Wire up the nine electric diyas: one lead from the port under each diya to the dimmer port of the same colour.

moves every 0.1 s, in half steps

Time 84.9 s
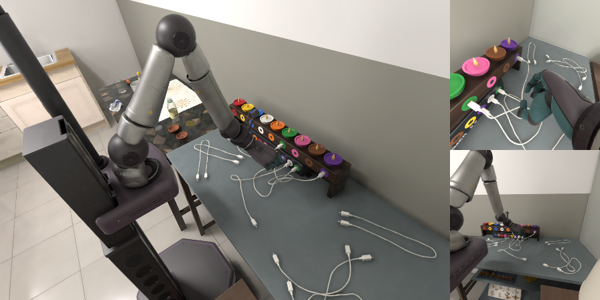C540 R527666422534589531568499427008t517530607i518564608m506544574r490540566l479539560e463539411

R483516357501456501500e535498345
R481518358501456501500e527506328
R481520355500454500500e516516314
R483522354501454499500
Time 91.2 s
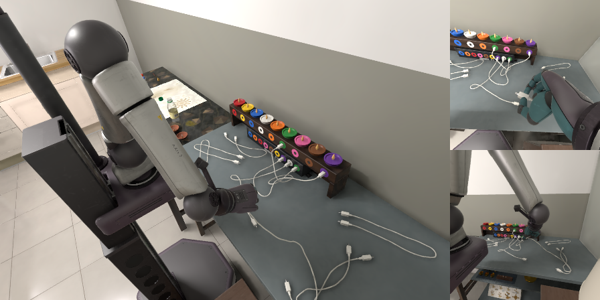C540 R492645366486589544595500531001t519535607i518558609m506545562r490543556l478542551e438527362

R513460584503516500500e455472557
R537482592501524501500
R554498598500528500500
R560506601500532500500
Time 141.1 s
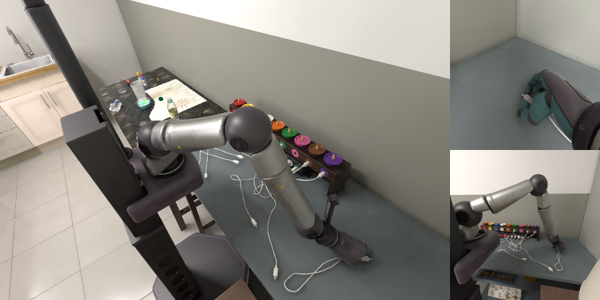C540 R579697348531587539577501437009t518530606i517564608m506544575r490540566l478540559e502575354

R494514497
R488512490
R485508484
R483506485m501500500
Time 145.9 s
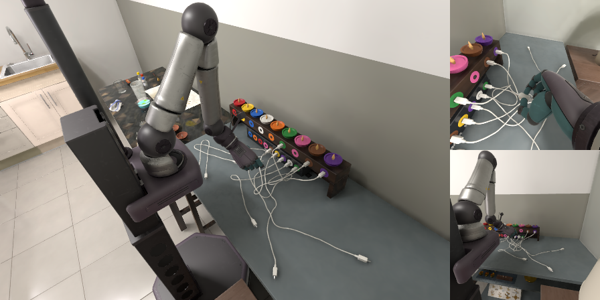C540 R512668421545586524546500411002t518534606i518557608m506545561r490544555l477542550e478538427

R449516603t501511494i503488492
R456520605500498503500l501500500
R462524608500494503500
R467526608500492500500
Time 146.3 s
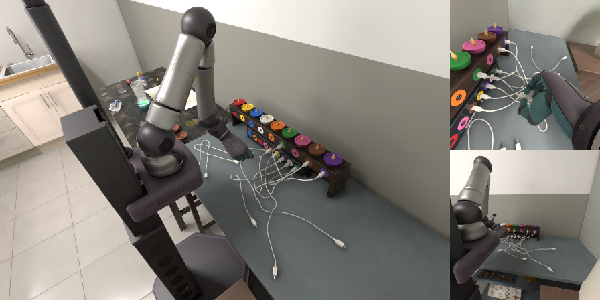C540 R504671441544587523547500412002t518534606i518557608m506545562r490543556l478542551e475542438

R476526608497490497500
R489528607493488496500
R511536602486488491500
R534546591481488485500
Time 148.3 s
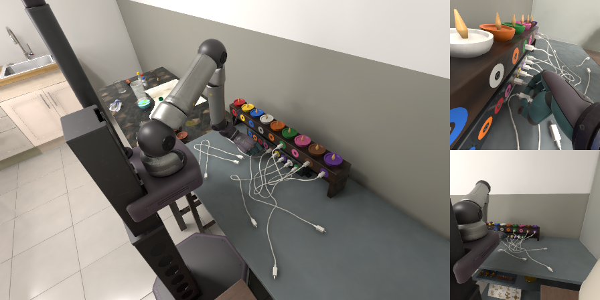C540 R516692468551585516555483418002t518534606i518557608m506545562r490544555l478542550e479570461

hold
hold
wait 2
R501498499
R510498502499496501500
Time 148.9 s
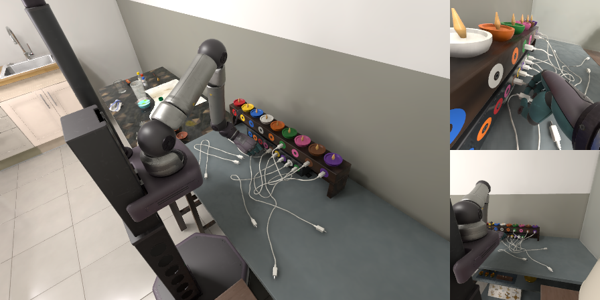C540 R516692468551585516555483418002t518534606i518557608m506545562r490544555l478542550e479570461

R517496506497492503500
R521498508
R520498509
R517498509
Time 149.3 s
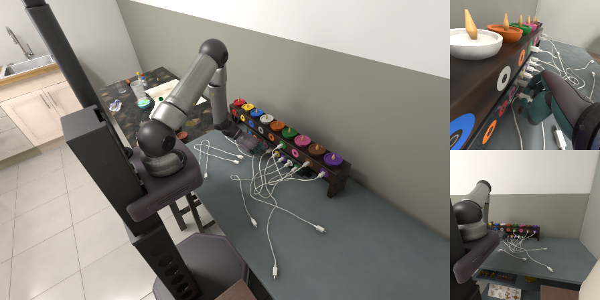C540 R519692470549586516558482420002t518534606i518557608m506545562r490544555l478542550e480570460

R513498507
R510498505500502500500
R508500503501504499500t500512494i503487491r500500501
R507500504501506499500t500511495i502488492
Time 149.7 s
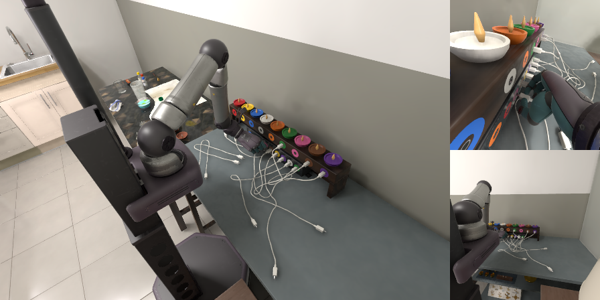C540 R521692471549585516557482419002t518534606i519557608m506545562r490544555l478542551e481570460

R507500504501508499500
R508498509501510499500t501513493i501486490
R510500513503510500500t504516492i496486490
R512500513t506518491i497483488
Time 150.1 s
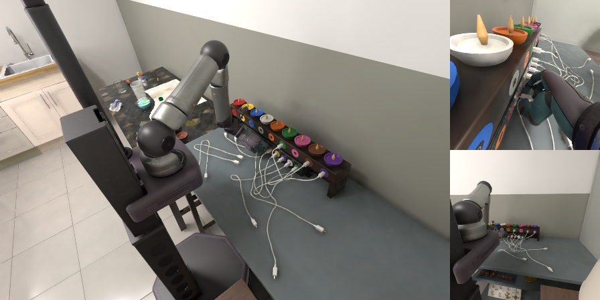C540 R522692472551585514552482416002t514535606i519558608m506545562r490544556l478542551e481571460

R514500509t506520489i503479485
R514500509t507522486i506477482
R513500507t507524485i506476481
R511500506
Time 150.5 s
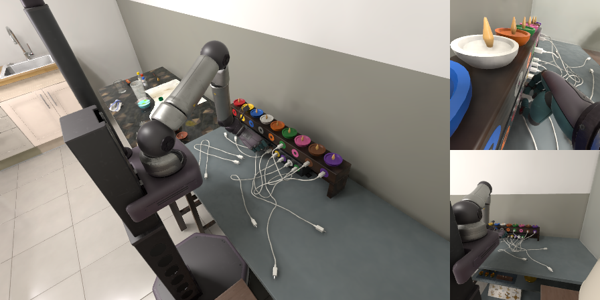C540 R523692473551585514551483416002t516535606i518558608m506545562r490544556l478542551e482571460

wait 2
R506500500
R503500500t504518490i504481487
R501502499t501507497i501493496
R500500497t500499500i500501500
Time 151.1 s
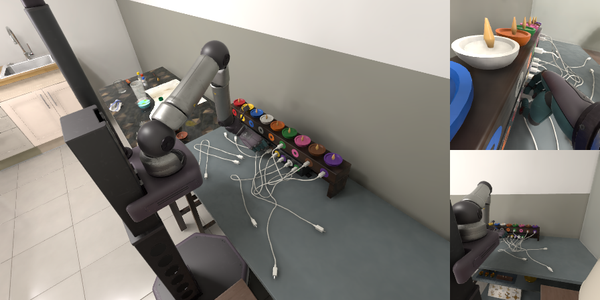C540 R523692473551585514551483416002t515534606i518558608m506545562r490544556l478542551e482571460

R499500496t500496501i499503500
R496500496i499504500
R494498494i500503500
R494494494t500500499
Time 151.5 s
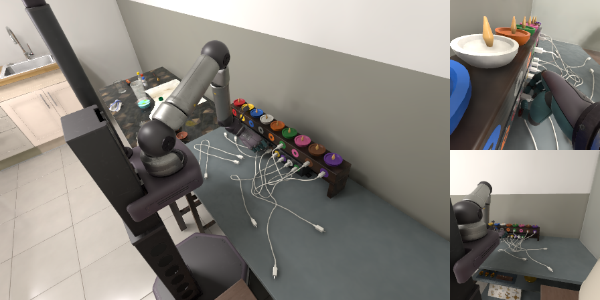C540 R523692473551585514551483416007t516531607i518561608m506545562r490544556l478542551e482571460

R493490493t500501499
R492486491t500498499i499504500m500499502r500499502l500499501
R482474484t501498500m500498507r500498503l500498503
R471462472500502500500m500498507r500498507l501498506
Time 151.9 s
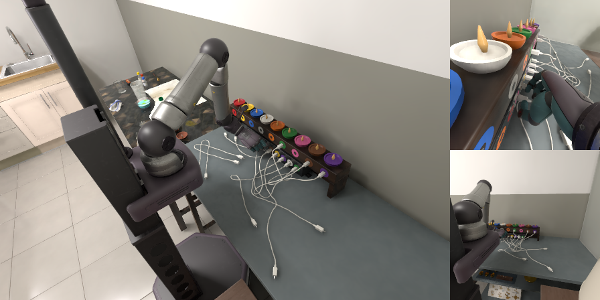C540 R521689471551585514551483416010t516529606i517565608m506543567r490542558l478540553e481569459

R465448451500506500500t502499501m500499507r500499504l500500504
R467438427501512501500m500500505r500500504l501500503
R486430401503520503500l500500502
R507430383504526504500i500499500m500501502r500500502
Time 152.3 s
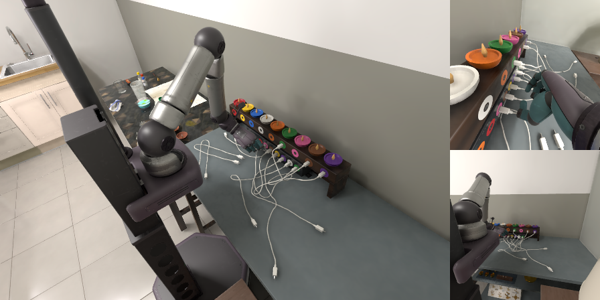C540 R516679459551585511545484412011t518529607i517566608m506543573r490542563l478540557e479559454

R526440368503534506500r500500502l500500502
R541454360504538507500
R548472356506540506500m500500501r500499501
R552484351506540506500r500499501
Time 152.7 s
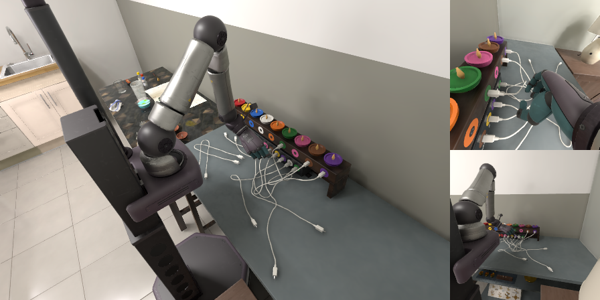C540 R522672440550587504529487405011t518528607i517565608m506544574r490541565l478540559e482549440

R554494350506542506500l501499501
R556500350507542504500
R556504350507542504500
R558508352507542504500
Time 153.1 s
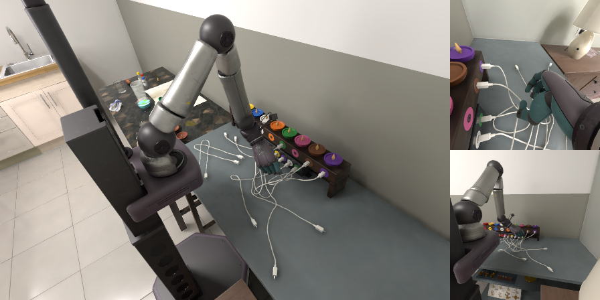C540 R532672412547588495504492400010t518529607i517565608m506543574r490540566l479539560e488546428

R558512352507542504500
R558516352508542503500
R556522353508540503500
R556528356507540502500
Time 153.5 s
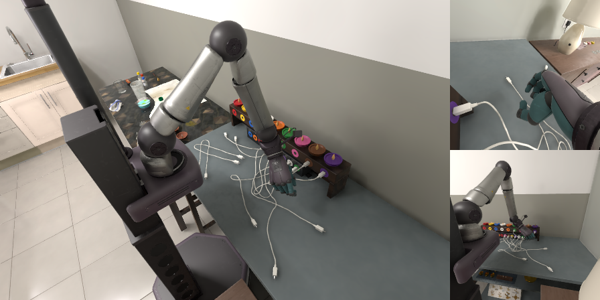C540 R542676388542590488480496402010t518529607i517565608m506543574r490540566l479539560e495548415

R556544367507536502500
R556560381506534500500
R552572407506526500500
R546578432503518500500
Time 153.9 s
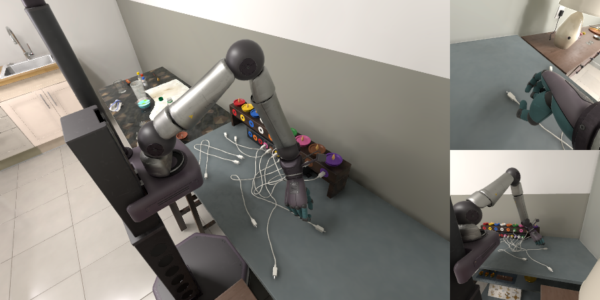C540 R550684371540590484464499407010t518529607i517565608m506543574r490540566l479539560e505557404

R534566460503510500500
R520548478
R510526490
hold
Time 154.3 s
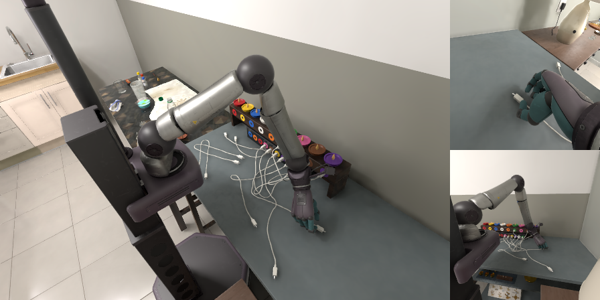C540 R555693365538591483460500408010t518529607i517565608m506543574r490540566l479539560e510566401

hold
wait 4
R497498503
hold
R497498503
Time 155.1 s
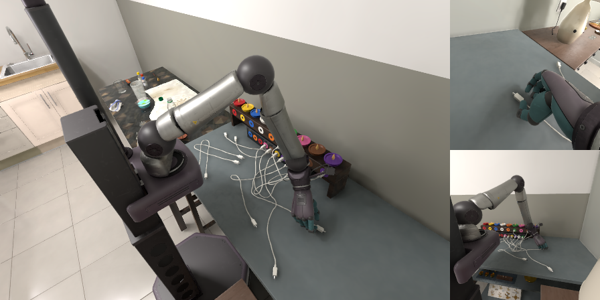C540 R555693366539591483460500408010t518529607i517565608m506543574r490540566l479539560e511567401

hold
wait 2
R503504497500508500500
R507512499499514499500
R510522496499516499500
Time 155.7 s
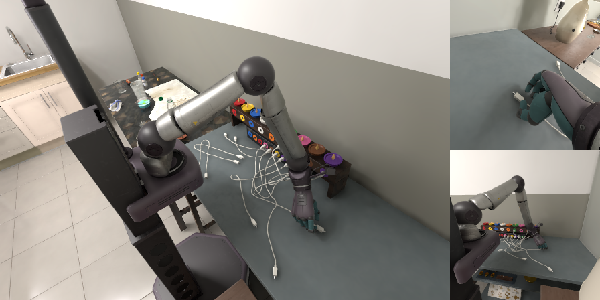C540 R555694366538591482457500410010t518529607i517565608m506543574r490540566l479539560e511568401

R510526496500514500500
R509524495500510500500
R507522496t500505500i501495500
R503516497
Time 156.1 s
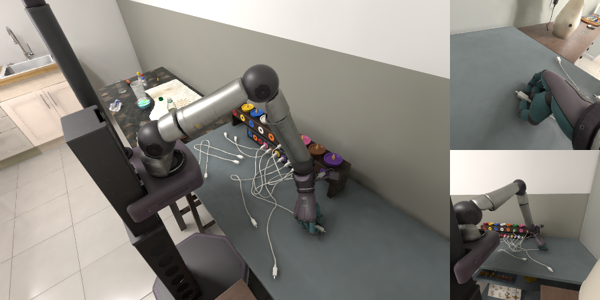C540 R557698365537591479452500413009t518529607i518564608m506543574r490540566l479539560e513573400

R501512499i501495500
Ri500495500
Rt500501500i500499500
Rt500502498i500496498m500500499
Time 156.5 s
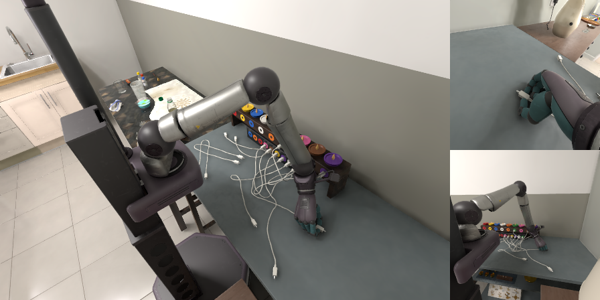C540 R557700365537591479451500413003t518533607i518559608m506543574r490540566l479539560e514574400

Rt501512493i502487492m500500497r500500498l500500498
Rt503520487i505480486r500500497l500500497
R497498500t503521486i505479485m500500497l501500497
R497492500t503523485i505477484m500500497r500500497l501501497
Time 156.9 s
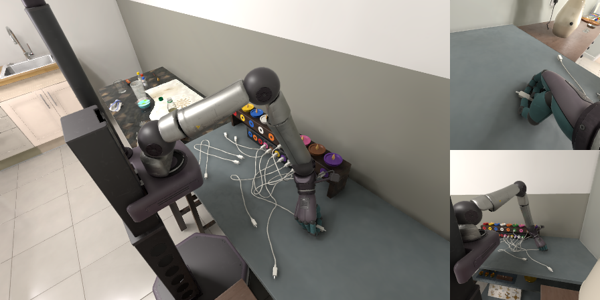C540 R557700365537591479451500413001t518534605i518558607m506543572r491540564l479539557e514574400

R497484500m500500497r500500497
R494462503500496500500i505477483m500500497l500500498
R489442505500492500500t504523484i505477482m500500497r499500497l500500498
R480418514500482500500
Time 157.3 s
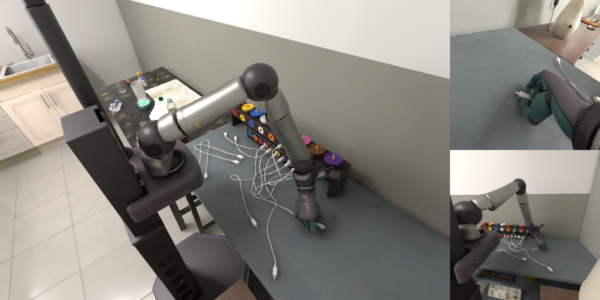C540 R557697365537591480452500412001t517535606i519558608m506544568r491540560l479540555e512570400

R471404522500474500500m500500497r500501497l500501498
R462400533500464500500
R458404543500458500500
R455420560500454500500m500501498r499501499l500501499
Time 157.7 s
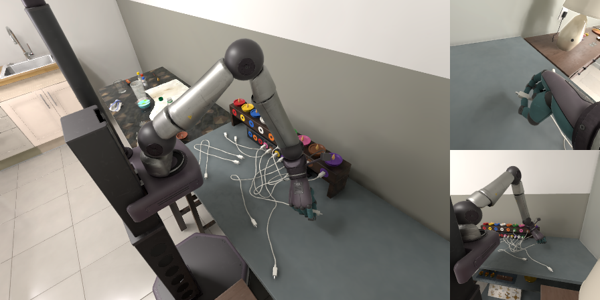C540 R553682369540591486466500406001t517535606i519558608m506544564r490541557l479540552e502554402

R453436572500450500500
R451450588500448500500
R451460596500448500500r500501499l500501499
R451464602500446500500
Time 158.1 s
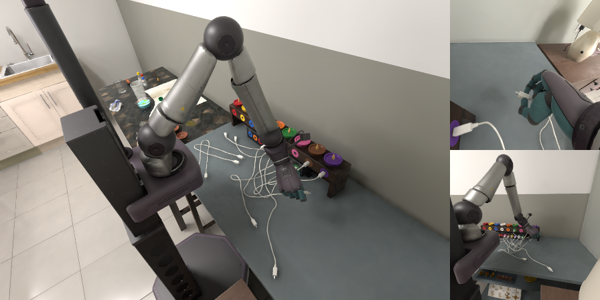C540 R545670384542591499497500400001t517535606i519558608m506545563r490542557l478542551e492542408

R450466608500446500500
R452472615500444500500
R454482623501442499500
R460504626501444499500
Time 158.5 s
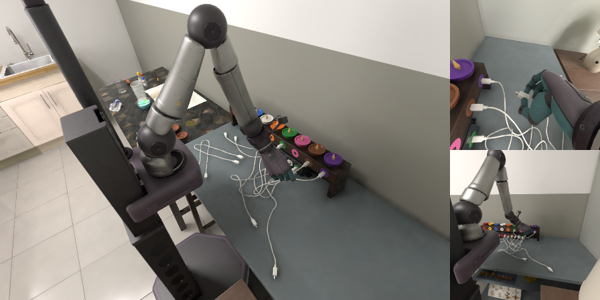C540 R538666400541591510525499403001t517535606i519558608m506545563r490542556l478542551e483536413

R468524624501446499500
R489538610501458499500
R513542592501468499500
R532534569
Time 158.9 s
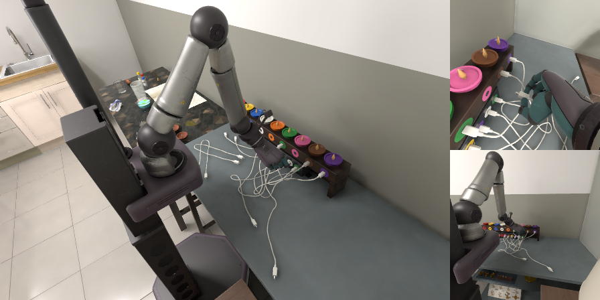C540 R534670422537590522552500415001t517535606i519558608m506545563r490542556l478542551e485540420

R541524549
R537512531
R526506519
R514502509
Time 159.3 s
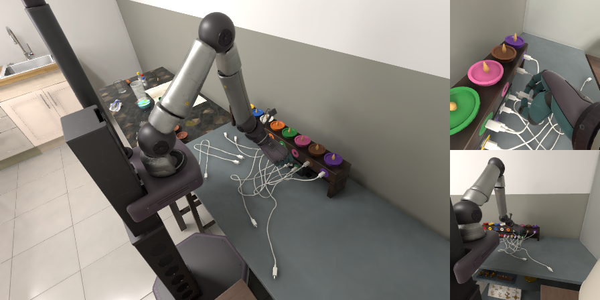C540 R540674429536590524555500417001t517535606i519558608m506545563r490542556l478542551e488544423

hold
hold
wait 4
R499498496
hold
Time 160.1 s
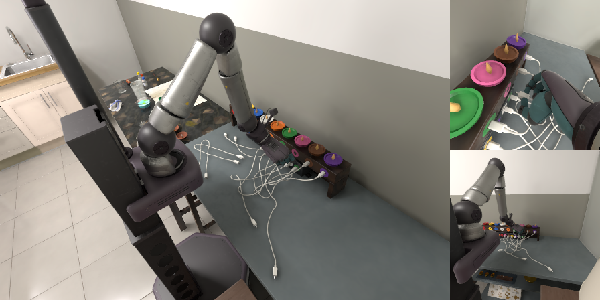C540 R541674430536590524555500417001t517535606i519558608m506545563r490542556l478542551e489544423

hold
R500500497t504523485i506476481r500501500
hold
hold
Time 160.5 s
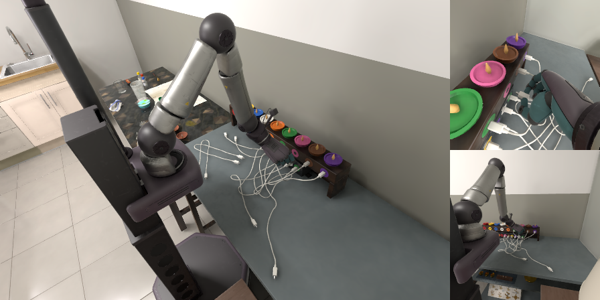C540 R541674430537590524555500417001t517535606i518558609m506545563r490543556l478542551e489544423

R507500502498492504500
R514498506497484506500
R520498509497486506500
R518498510
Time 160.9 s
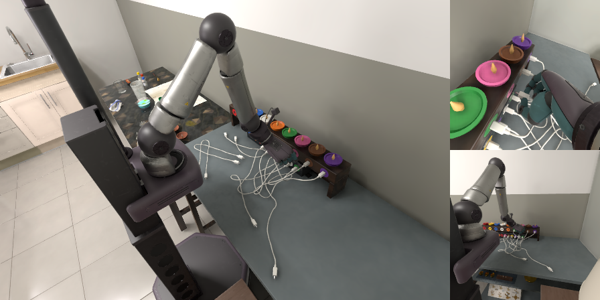C540 R543674431532591525560500420001t517535606i518558609m506545563r490543556l478542551e489544422

R515498510
R513498507
R508500506
R507500504500504500500
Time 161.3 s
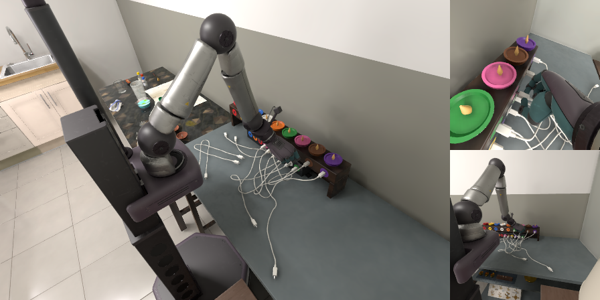C540 R545674432532591525561500421001t517535606i518558609m506545563r490543556l478542551e489544423

R506498506500508500500
R507498507500512500500
R511498509500512500500
R511500509500512500500
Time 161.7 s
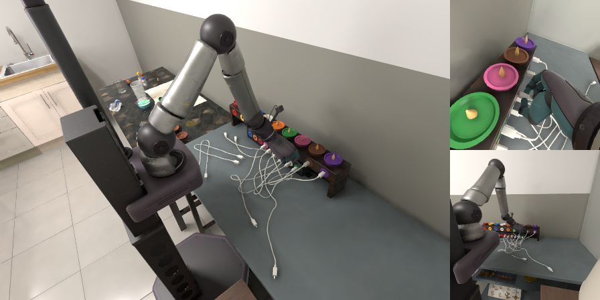C540 R547674433533592523556500417001t517535607i518558608m506545563r490543556l478542551e489545424

R513498507
R513500507
R511500506
R511500509
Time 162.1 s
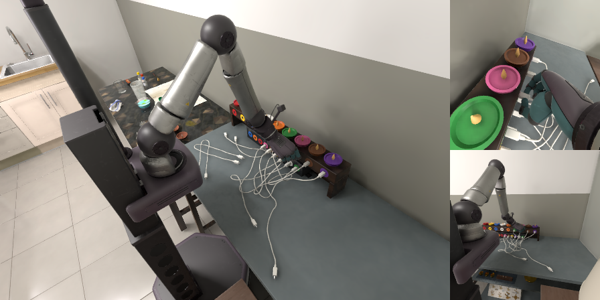C540 R547674434534592522554500416001t516535606i518558608m506545563r490543556l478542551e489546424

hold
hold
hold
R508500506
R504500504t504518490i504481486
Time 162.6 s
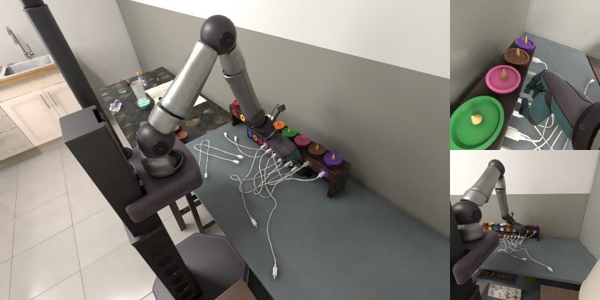C540 R548674434534592521553500415001t516535606i518558608m506545563r490543556l478542551e490546425

R501500501t502506497i502493496
R499500499t500499500i500501500
R496500498t500496500i499503500
R494498497t500495501i499504500
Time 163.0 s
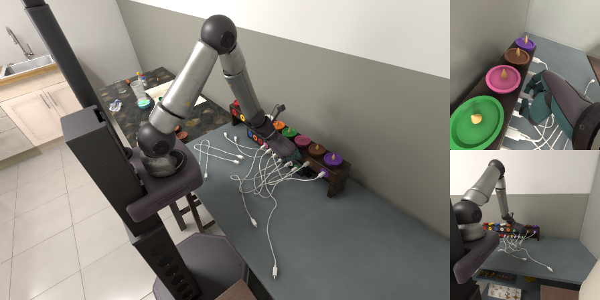C540 R547674434534591522554500416003t516533606i518559608m506545563r490543556l478542551e489546425

hold
R493494496t501500500i499503500m500500501r500499501l500500501
R493490496i500501500m500499505r500498503l500498503
R490486493m500498507r500497504l501497504
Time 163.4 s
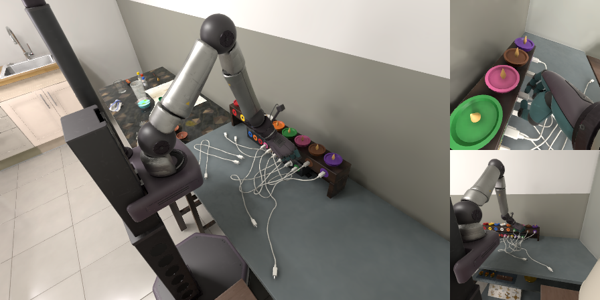C540 R547673434534591522554500416007t517531606i518563608m506544564r490542557l478542552e489545424

R479476487t501500500m500499507r500499506l500499503
R465466481m500500506r500499505l500500502
R445462491501492499500i500500499m500501504r500499503l500500502
R428466511501482499500r500500502
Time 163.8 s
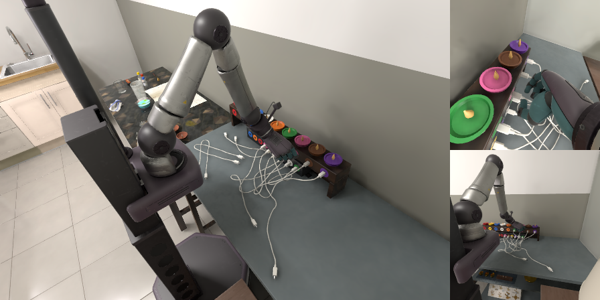C540 R542669432534591522554500416007t517531606i518563608m506543573r490540563l478540556e484540422

R415482547503468497500r500500502l500500502
R410496582503456497500m500500501
R408510606503448497500r500500502l501500502
R408518618504444496500r500500501
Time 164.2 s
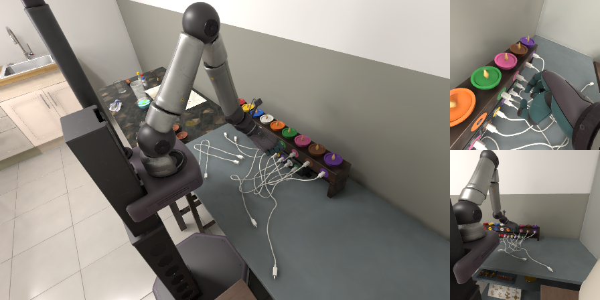C540 R528667443530591530571500430007t517531606i518563608m506543574r490540566l478540558e479537425

R408526621504444496500l501499502
R409532622506444497500e511534550
R409536622506442497500
R410542621507444499500
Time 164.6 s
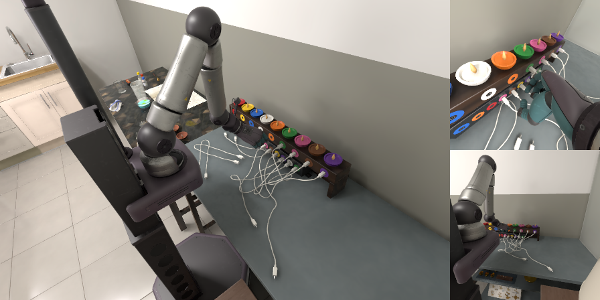C540 R513672463520589540590500455007t517531606i518563608m506543574r490540566l479539559e480542433

R410546621507444499500
R412552619507446499500
R415556617507446499500
R421560608506450500500
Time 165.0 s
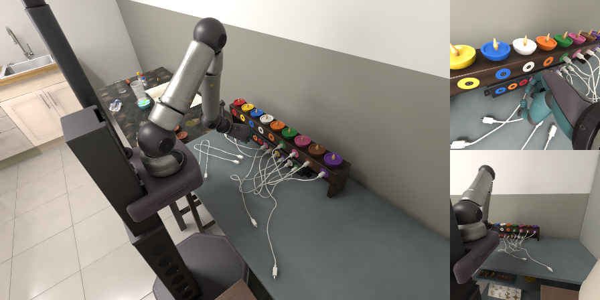C540 R500679481509588546598500481007t517531606i518563608m506543574r490540566l479539559e482552444

R434562593506458500500
R450564575504470502500
R470554550503482500500
R485542531
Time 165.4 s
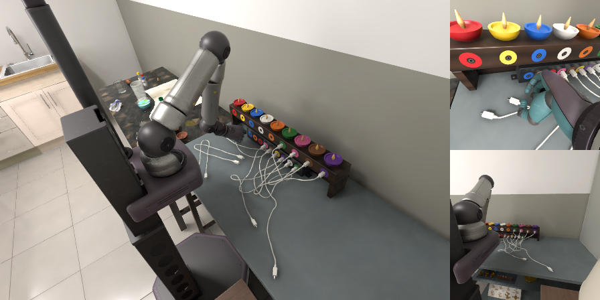C540 R489690498497587549600500505007t517531606i518563608m506543574r490540566l479539559e483563454

hold
R498510504
hold
hold
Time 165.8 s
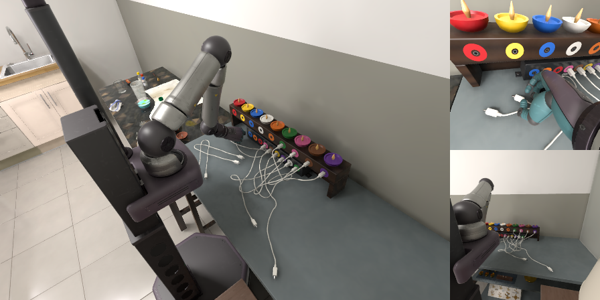C540 R488693500497587550600500506007t517531606i518563608m506543574r490540566l479539559e483567456

hold
R499506501500504500500
R498512504500508500500
R497520508500508500500
R498524510500508500500
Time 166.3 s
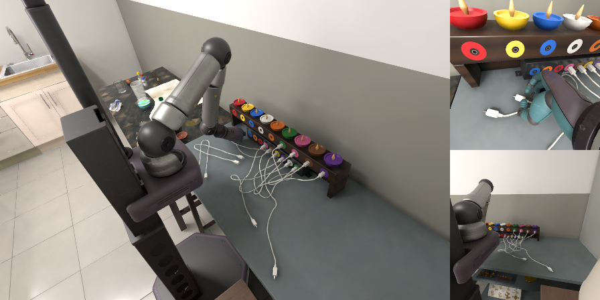C540 R488695501498587550600500503007t517531606i518563608m506543574r490540566l479539559e483569457

R498524507
R500522506t500505500i500495500
R500516503
R500510503
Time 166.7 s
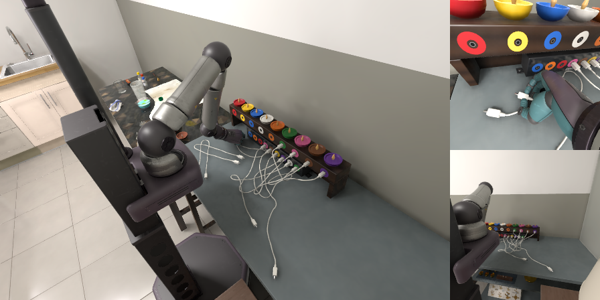C540 R488699502499587550600500501002t518534606i518560608m506543574r490540566l479539560e483573460

Rt500498500i500499500
Rt501507496i502491496m500500499r500500498l500500499
Rt502517490i503483490m500500497r500500497l500500497
R499500499t503524485i505478484r500500497l501500497
